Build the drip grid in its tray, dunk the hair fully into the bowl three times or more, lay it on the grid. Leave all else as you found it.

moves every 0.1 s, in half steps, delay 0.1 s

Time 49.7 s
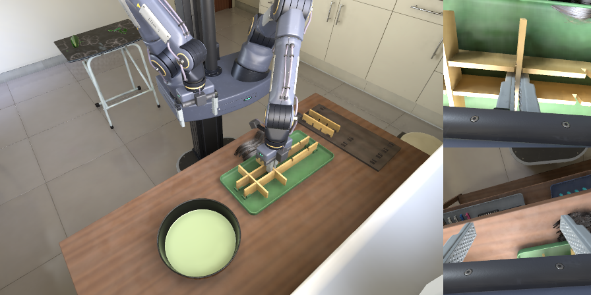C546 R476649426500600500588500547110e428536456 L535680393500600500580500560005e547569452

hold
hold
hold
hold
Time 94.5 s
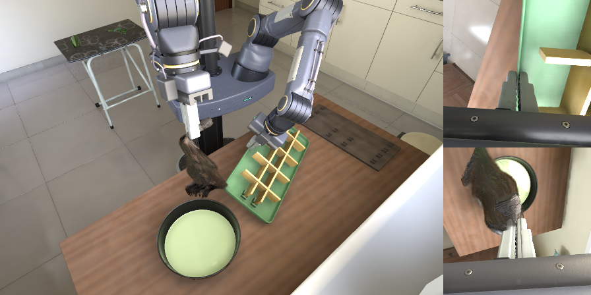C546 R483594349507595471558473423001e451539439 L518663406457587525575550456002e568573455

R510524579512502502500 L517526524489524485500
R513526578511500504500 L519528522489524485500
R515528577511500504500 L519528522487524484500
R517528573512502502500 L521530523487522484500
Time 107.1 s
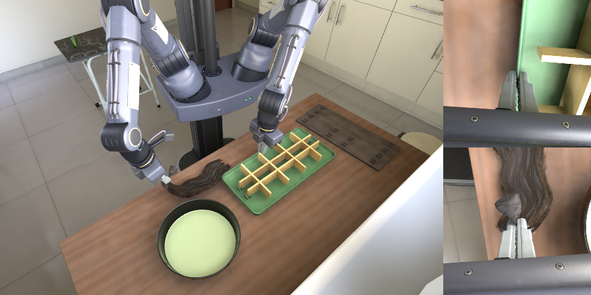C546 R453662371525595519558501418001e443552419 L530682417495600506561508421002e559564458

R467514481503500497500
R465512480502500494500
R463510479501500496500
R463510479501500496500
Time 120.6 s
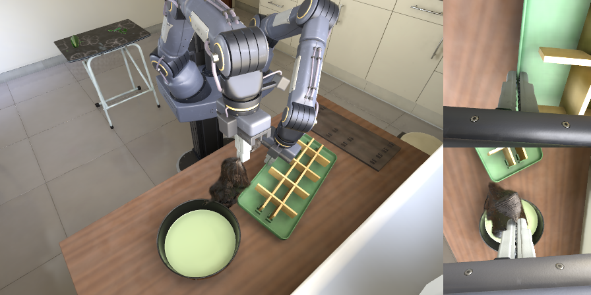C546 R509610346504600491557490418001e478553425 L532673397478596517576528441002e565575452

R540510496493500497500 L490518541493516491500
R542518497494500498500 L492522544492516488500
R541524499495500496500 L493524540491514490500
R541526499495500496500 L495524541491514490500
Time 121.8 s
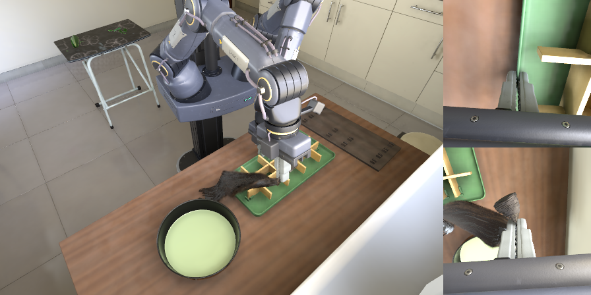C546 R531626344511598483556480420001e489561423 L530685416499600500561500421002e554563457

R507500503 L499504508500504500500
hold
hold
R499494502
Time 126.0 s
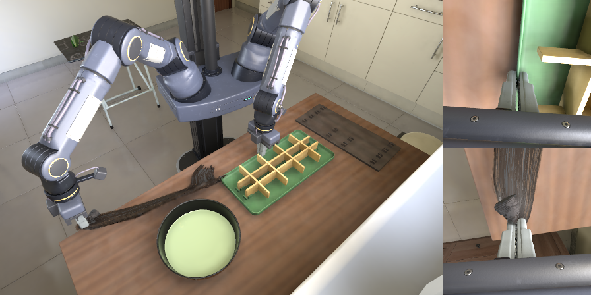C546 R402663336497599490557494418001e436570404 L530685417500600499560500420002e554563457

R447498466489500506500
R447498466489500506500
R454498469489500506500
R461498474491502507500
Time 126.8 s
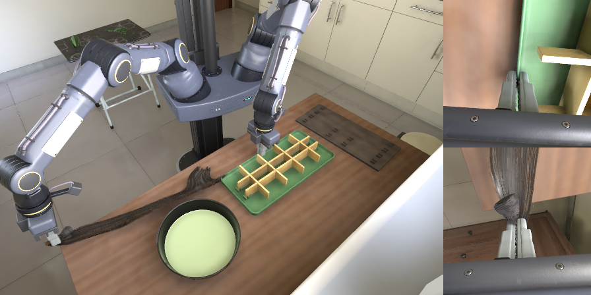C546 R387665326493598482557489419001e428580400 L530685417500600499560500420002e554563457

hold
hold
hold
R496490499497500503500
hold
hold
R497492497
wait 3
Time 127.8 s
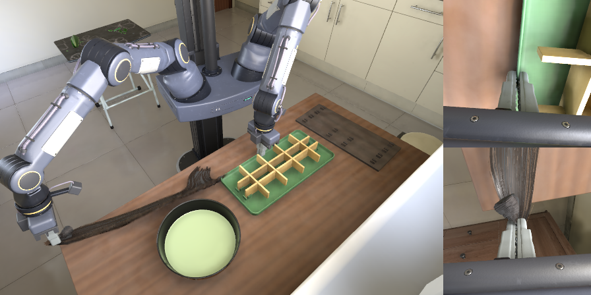C546 R387665326493598482558489419001e428580401 L530685417499600499560500420002e554563457

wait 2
R487492490493502506500
R478492485488502508500
R471494480486502509500
R469494480486502509500
R466494478483502511500
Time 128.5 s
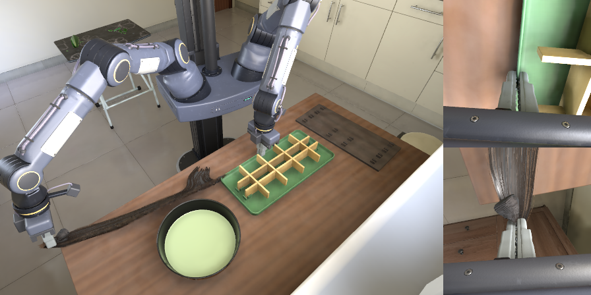C546 R383666324490597476558486419001e427581401 L530685417499600499560500420002e554563457

R466492476483500511500
R466492476483500511500e498512495
R466492478483502511500
R466492478482502512500
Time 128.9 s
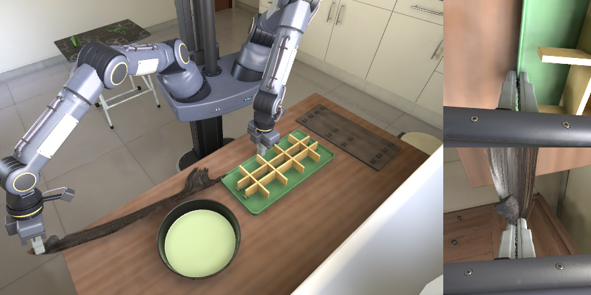C546 R378666320486594468558482421001e425582400 L530685417499600499560500420002e554563457

R466492478482502512500
R469494480485500511500
R473492481487500510500
R482490486491502507500
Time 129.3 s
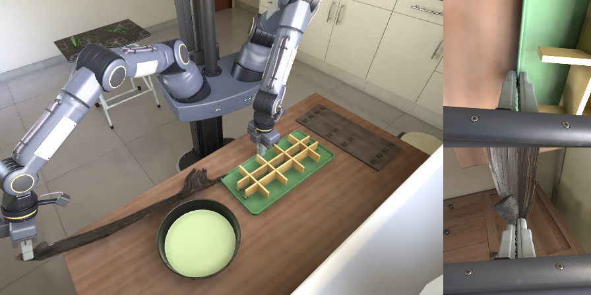C546 R371667316481589459560478423001e423584400 L530685417499600499560500420002e554563457

R490490492493502506500
R493490495
hold
hold
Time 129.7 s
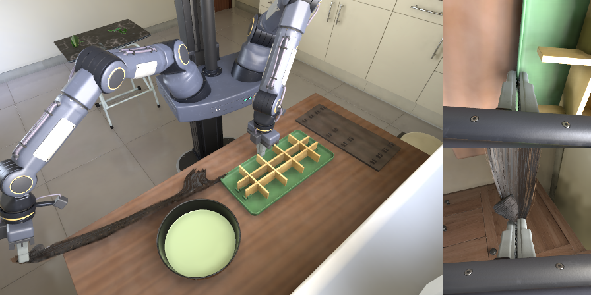C546 R370667315480588458560477423001e423584400 L529685417499600499560500420002e554563457

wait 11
R499490497
R513486505499502502500
R530482516504502500500
R559478531510502495500
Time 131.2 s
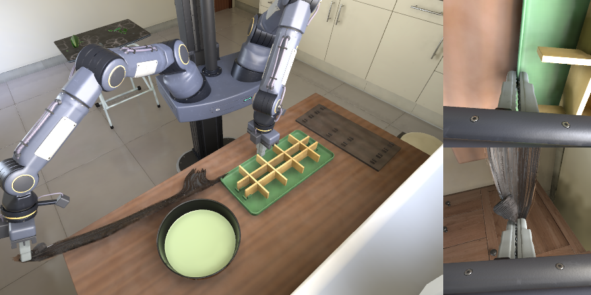C546 R373666317481589459560478423001e424583400 L529685417499600499560500420002e554563457

R583476547516504493500
R599470555518504492500
R601470556520502493500
R602472557521502491500
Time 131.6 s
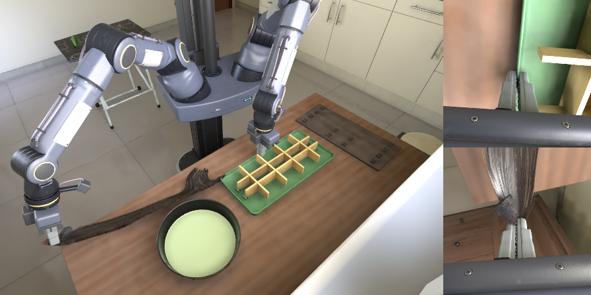C546 R390662327487595471557484420001e432573403 L529685417499600499560500420002e554563457

R602474559521502491500
R602472559523500492500
R602470559523500492500
R606468554521500491500
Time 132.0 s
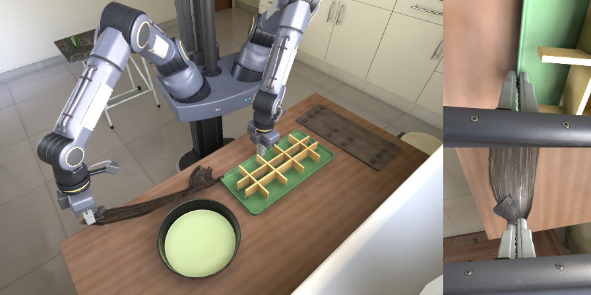C546 R411658339494599487557493418001e442563409 L529685417499600499560500420002e554563457

R606466547518500492500
R610460536513498494500
R612452526510498497500
R609446512
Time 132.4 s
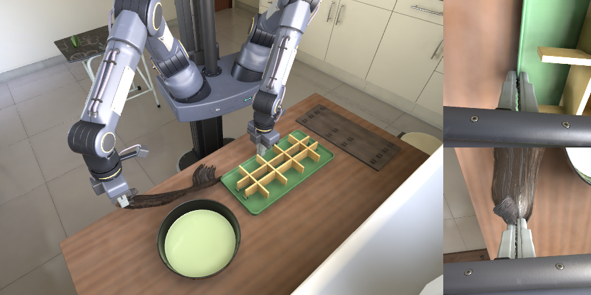C546 R433652347499600498557499418001e450556414 L529685417499600500560500420002e554563457

R610444504e550484521
R611446500e549490517
R606452498e546496514
R603460495e543502506
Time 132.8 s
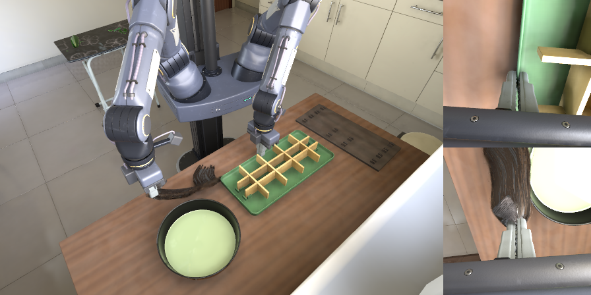C546 R455642347499600500557500418001e460553419 L529685417500600499560500420002e554563457

R594468489e539510498
R589478485e540518490
R587484485e539524487
R586486484e540526485
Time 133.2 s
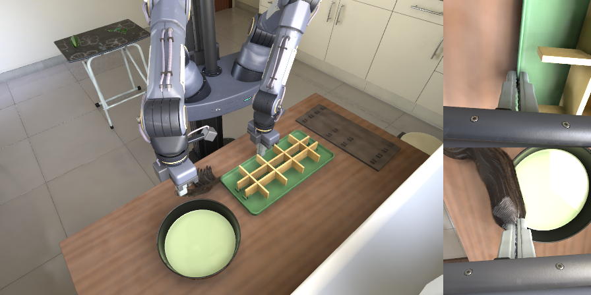C546 R473637344499600500557501418001e468554419 L529685417500600499560500420002e554563457

R583486485498500499500e537528487
R582490489496500499500e537526488
R580496492495500496500e535524492
R576498497495500496500
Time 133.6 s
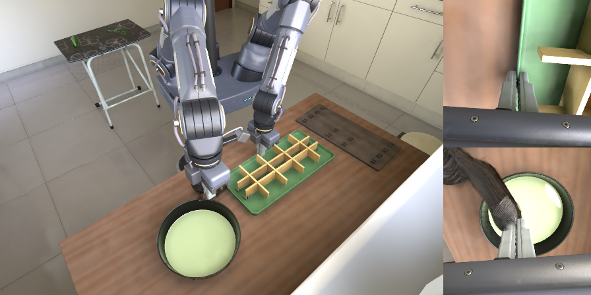C546 R491636340500600499557499418001e476560417 L529685417500600499560500420002e554563457

R573500500493500497500
R573502505493500497500
R571504506493500495500
R571504504491500495500
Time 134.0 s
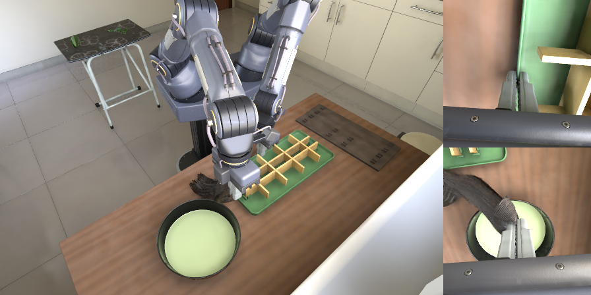C546 R506637340502600495557495418001e482563417 L530685417500600499560500420002e554563457

R569502505491500496500
R568500507491500496500
R565496508491500495500
R558490510492500493500
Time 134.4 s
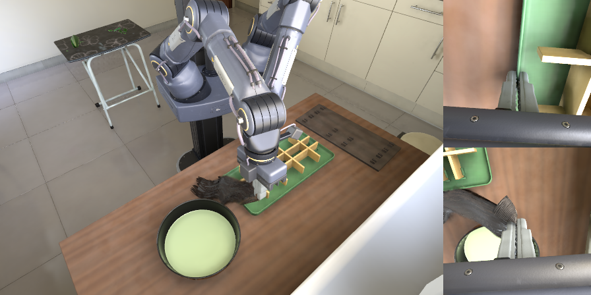C546 R520638341505599490557489418001e488565419 L530685417500600499560500420002e554563457

R550486511494500493500
R545486511493500495500
R547484512491498495500
R545480511492498493500
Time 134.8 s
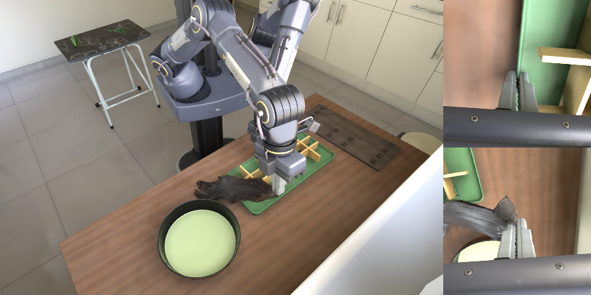C546 R531636343509599485556483419001e492565421 L530685417500600499560500420002e554563457

R544478513492500493500
R544480513492500493500
R544480513492500493500
R541482510494500493500
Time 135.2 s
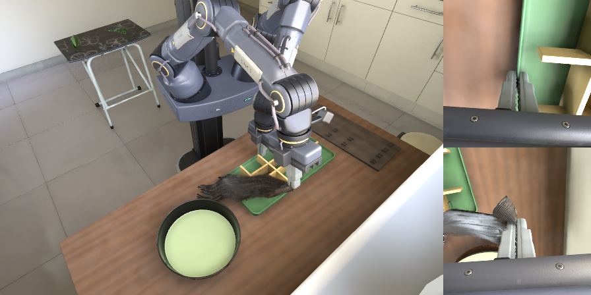C546 R540633345513597481556477420001e495564425 L530685417500600499561500420002e554563457

R535482509494500493500
R523488507
hold
hold
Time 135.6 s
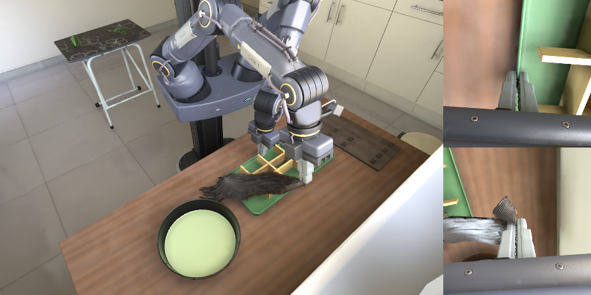C546 R546631347516596478555473421001e497564427 L530685417500600499561500421002e554563457

R500494500
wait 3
R481496499502500501500
R456498498505500504500
R420498497510500508500
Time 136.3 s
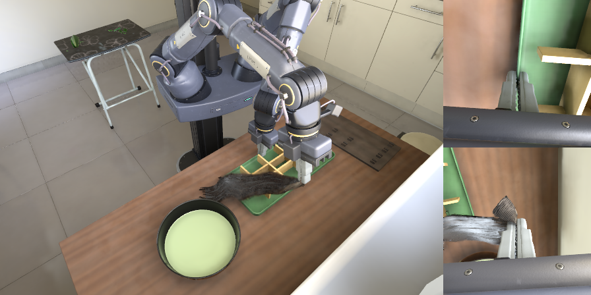C546 R543631347515597480555475420001e496564426 L530685417500600499561500421002e554563457

R396498496513500511500
R380500494516500513500
R377500495516500513500
R374502498516500513500e462490481
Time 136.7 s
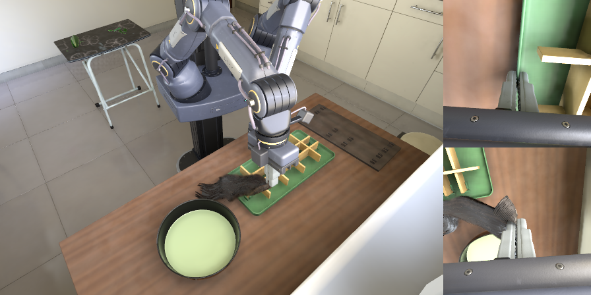C546 R522632346507599490556487418001e489561424 L530685417500600499561500421002e554563457

R374504503515500512500e463490486
R378508506510500508500e459484490
R380512511507500505500
R378516515
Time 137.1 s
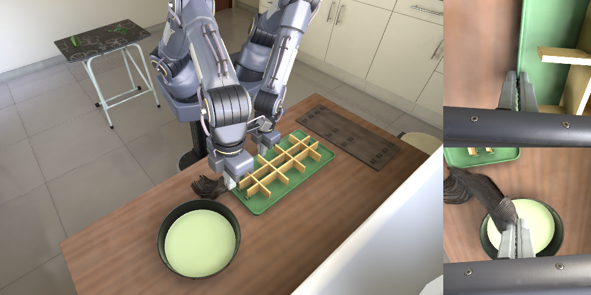C546 R498634346501600498557498418001e480557421 L530685417500600499561500421002e554563457

R383518519
R383522519
R387524521502500501500
R394536523507500494500
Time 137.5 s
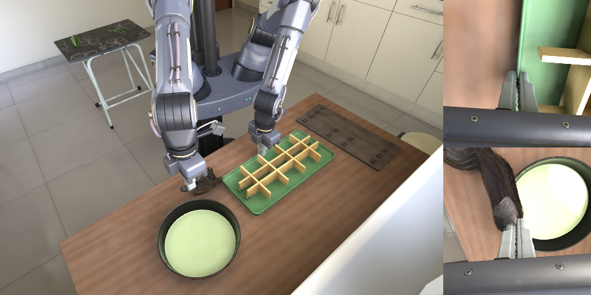C546 R473639349500600500557500418001e469552423 L530685417500600499561500421002e554563457

R403550529509500488500
R416564534514500482500
R426574536518500477500
R432580536518500475500
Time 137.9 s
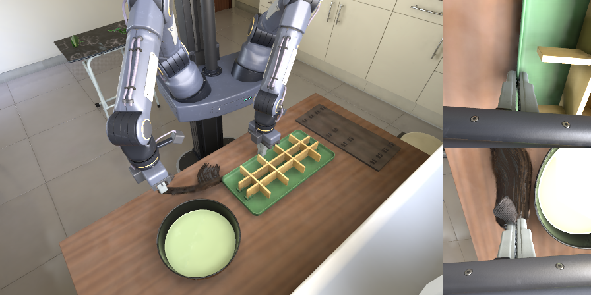C546 R452653356513599510557500418001e454554417 L530685417500600499561500421002e554563457

R436582537521500474500
R451572532518500475500
R467560524517500479500
R483548515514500482500
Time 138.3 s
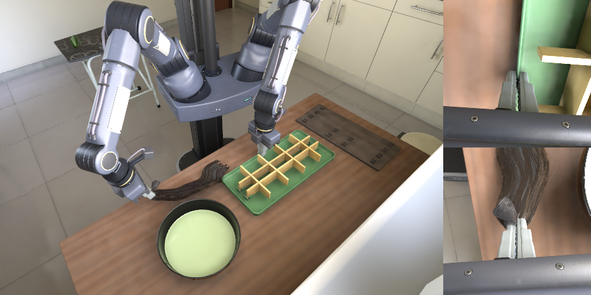C546 R442667362529593521557501418001e445562409 L530685417500600499561500420002e554563457

R494540510513500484500
R499534508510500485500
R500532506510500485500
R502530505510500487500
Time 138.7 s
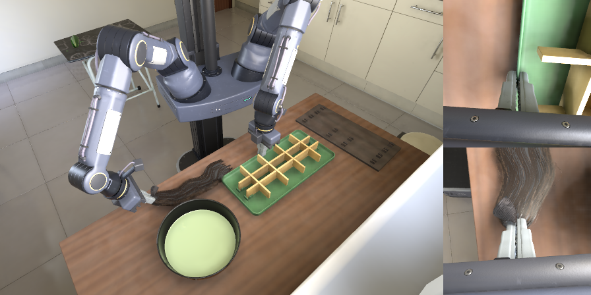C546 R441676363540587530557501418001e439572402 L530685417500600499561500420002e554563457

R502528507509500488540
R502514505505500493540
R501502503501500498540
R499496502500500500540
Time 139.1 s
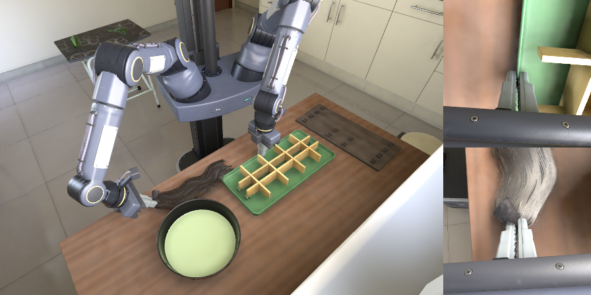C546 R441681364546582534558502418010e436580398 L530685417500600499561500420002e554563457

R499498502500500500533
hold
hold
hold
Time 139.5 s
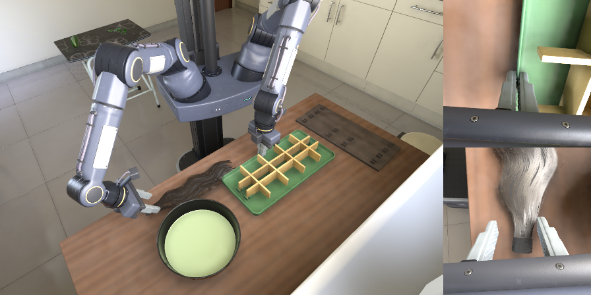C546 R441681364546582534558501418050e436581398 L530685417500600499561500420002e554563457

R499494502
R494482498
R490466494499500502500
R490440492496500505500e509468514
R500422496495500509500
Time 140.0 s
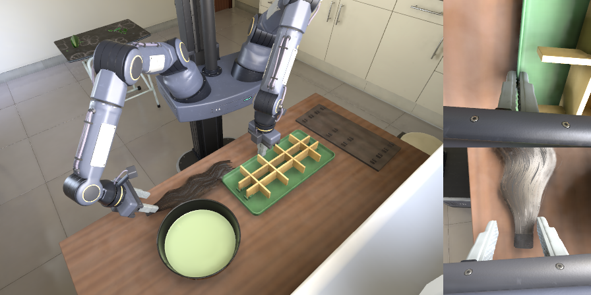C546 R440677363546582534558502418050e436579399 L530685417500600499561500420002e554563457

R531434514487500516500
R564466535482500525500
R584488548478500528500
R586496550478500528500
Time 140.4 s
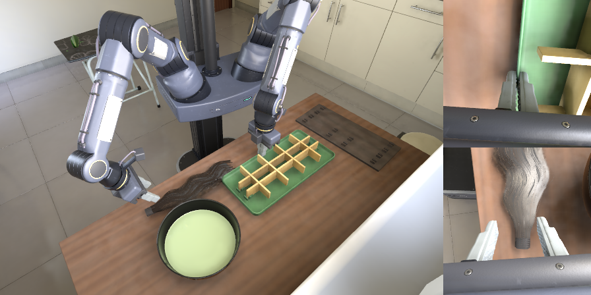C546 R446666365536589526557501418050e443564408 L530685417500600499561500421002e554563457

R587496551478500528500
R586496550478500528500
R584496548480500529500
R581496544481500527500
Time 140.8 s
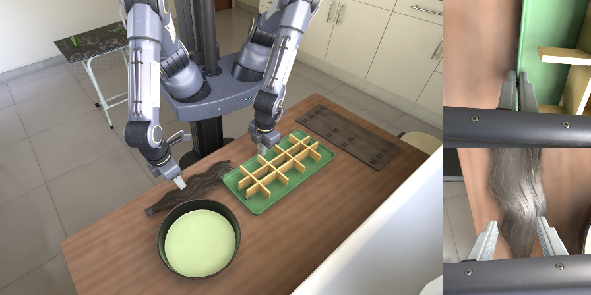C546 R464665375517598512557500418050e456550422 L530685417500600499561500421002e554563457

R564496535483498521500
R542496525488498515500
R518496514495500507500
R506498507
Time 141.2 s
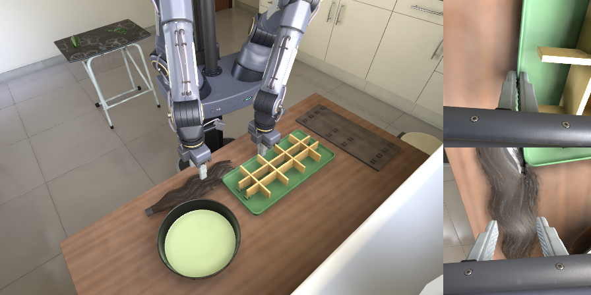C546 R477665382501600500557499418050e470546432 L530685417500600500561500420002e554563457

hold
hold
hold
R503506508500500500540
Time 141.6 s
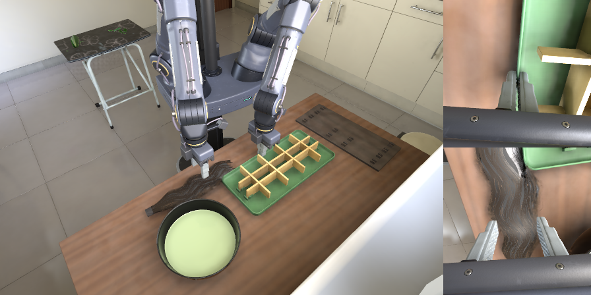C546 R478665383500600500557500418050e471545433 L530685417500600500561500420002e554563457

R507518516500500500540
R511534528500500500540
R514542535500500500540
R513538533500500500540
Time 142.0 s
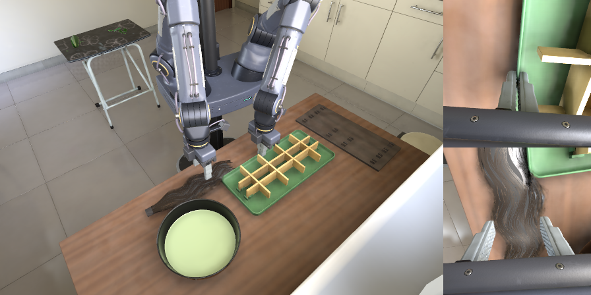C546 R479670387500600500557500418065e473547432 L530685417500600500561500420002e554563457

R508524523500500500532
R504510512
hold
hold
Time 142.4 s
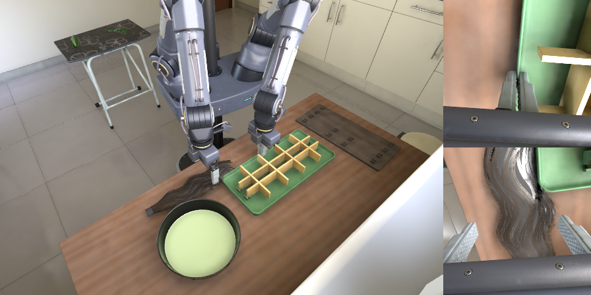C546 R481675390500600500557500418105e475549430 L530685417500600499561500420002e554563457

R501498503
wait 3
R503516497500498500505
R508534490
R509542488500498500500
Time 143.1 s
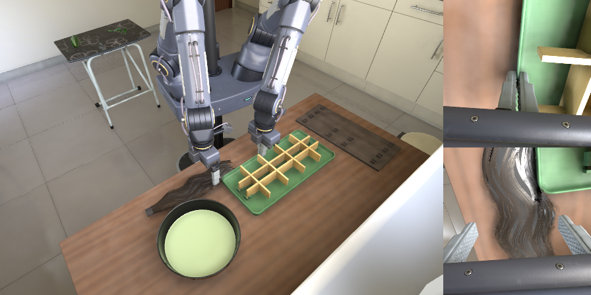C546 R481677390500600500558500418105e476549429 L530685417500600499561500420002e554563457

R505540491
R503536497
R502530501
R499516502
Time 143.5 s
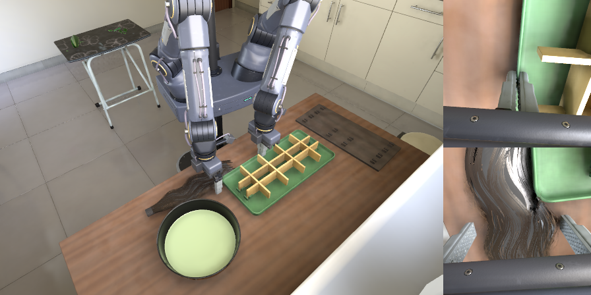C546 R483686388500600500558500419110e479556422 L530685417500600499561500420002e554563457

R499504502
hold
R499502502500498500460
R499502502500500500460
R499502502500500500460
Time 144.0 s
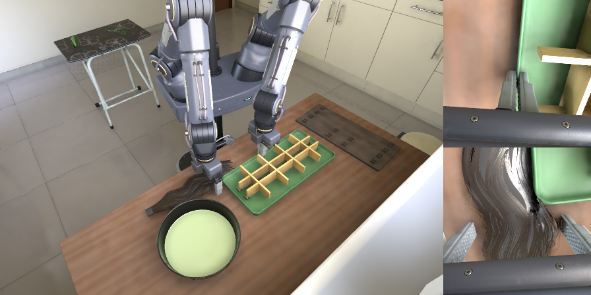C546 R483687388500600500559500419109e479557421 L530685417500600499561500420002e554563457

hold
hold
R501502503500500500460
R500502504500500500460
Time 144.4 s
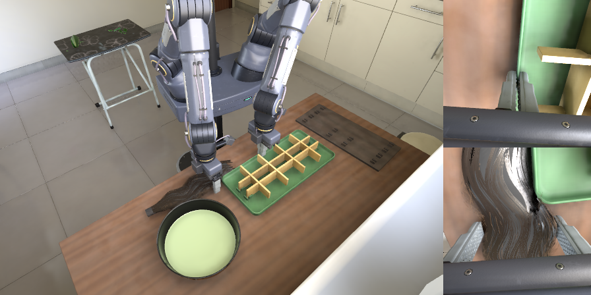C546 R483687388500600500559500419083e479557421 L530685417500600499561500420002e554563457

R499502502500500500490
R499502502500500500490
R499502504500500500490
R499502504500500500490
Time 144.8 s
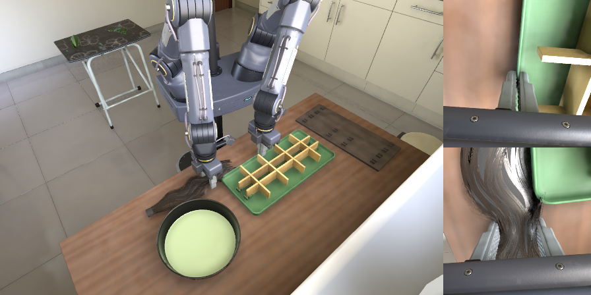C546 R483687388500600500558500419050e479557421 L530685417500600500561500420002e554563457

R498504506500500500490
R500502504500500500490
R501502503500500500490
R501502503500500500490
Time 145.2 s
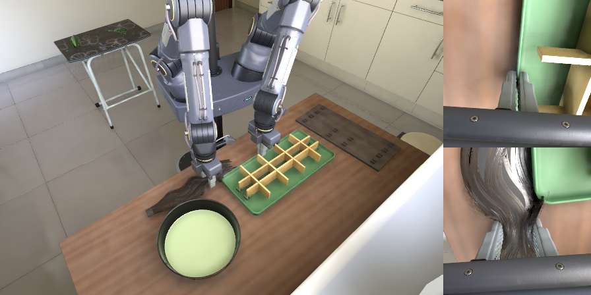C546 R482687388500600500558500419035e479557421 L530685417500600500561500420002e554563457

R503504499498500499490
R499502502500500500490
R499502502500500500490
R501502503500498500490
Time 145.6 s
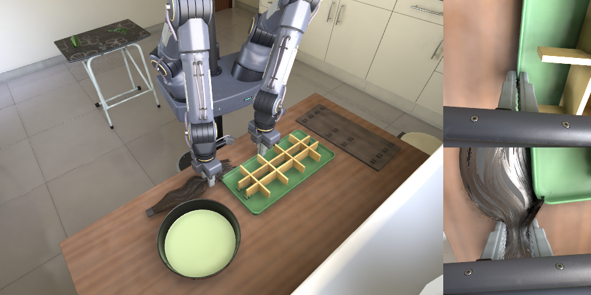C546 R482687388500600500558500419027e479557421 L530685417500600500560500420002e554563457

R501502503500498500490
R500504500500500500490
R499502502500500500490
R499502504500500500491
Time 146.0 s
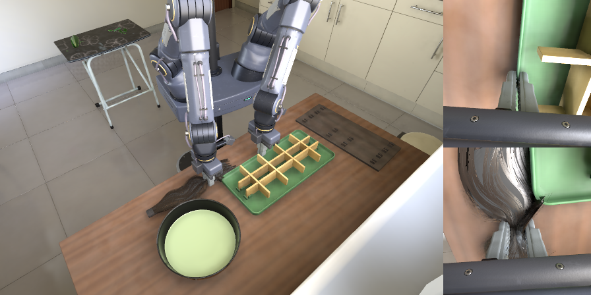C546 R483687388500600500559500419018e479557421 L530685417500600500560500420002e554563457

R499502504500500500491
R499502504500500500491
R499502502500500500494
R499502502500500500494
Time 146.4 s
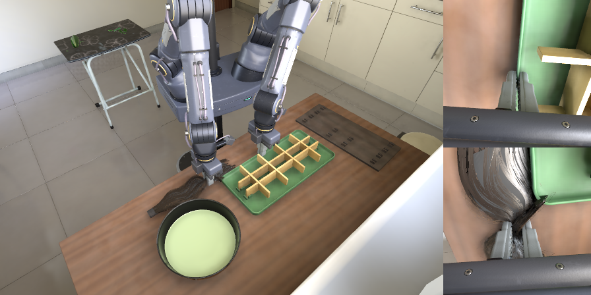C546 R483687388500600500559500419006e479557421 L530685417500600500560500420002e554563457

hold
hold
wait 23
R496496509500512500500
R494492517500526500500
